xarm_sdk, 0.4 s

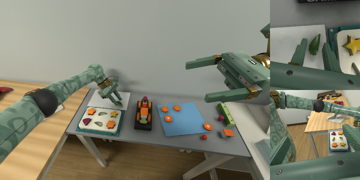R 367 -123 399, -15 97 -20, 99 15 1, 110. L 563 160 43, -16 -52 -84, -95 31 -1, 32. Base. Camera 130 9 579, 71 8 -70, 11 -99 0
right.set_servo_cartesian([366.7, -123.3, 399.2, 177.5, -78.5, 101.1])
right.set_gripper_position(850)
left.set_servo_cartesian([563.2, 160.2, 43.0, -179.1, -32.9, -108.8])
left.set_gripper_position(251)
base.move(0.0, 0.0, 0.0)

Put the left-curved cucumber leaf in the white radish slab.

right.set_servo_cartesian([366.7, -123.5, 399.2, 177.3, -78.5, 101.2])
left.set_servo_cartesian([563.9, 160.3, 33.5, -179.0, -32.8, -108.9])
base.move(0.1, 0.1, 0.0)
